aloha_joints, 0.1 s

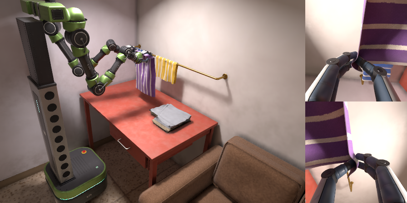R joints 2 9 129 -2 -86 1, 661 -251 1267, 100 -8 3, -3 1 100, 0, tips 0 -5 141, 12 7 145, -12 7 144. L joints -31 19 114 -21 -85 20, 678 -22 1264, 100 -7 3, 3 0 -100, 0, tips 0 3 146, 12 -4 147, -12 -4 147. Torso joints 727. Base. Camera -457 -1512 1747, 60 65 -47, 75 -66 4
[-0.546, 0.328, 1.988, -0.366, -1.478, 0.343, 0.00, 0.000, 0.003, 0.146, 0.012, -0.004, 0.147, -0.012, -0.004, 0.147, 0.035, 0.153, 2.248, -0.035, -1.493, 0.025, 0.00, 0.000, -0.005, 0.141, 0.012, 0.007, 0.145, -0.012, 0.007, 0.144, 0.727, 0.000, 0.000, 0.000]

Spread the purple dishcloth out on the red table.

[-0.546, 0.328, 1.989, -0.366, -1.477, 0.342, 0.00, 0.000, -0.022, 0.130, 0.012, 0.016, 0.136, -0.012, 0.015, 0.136, 0.036, 0.153, 2.248, -0.034, -1.493, 0.024, 0.00, 0.000, 0.010, 0.133, 0.012, -0.007, 0.139, -0.012, -0.005, 0.139, 0.727, 0.000, 0.000, 0.000]
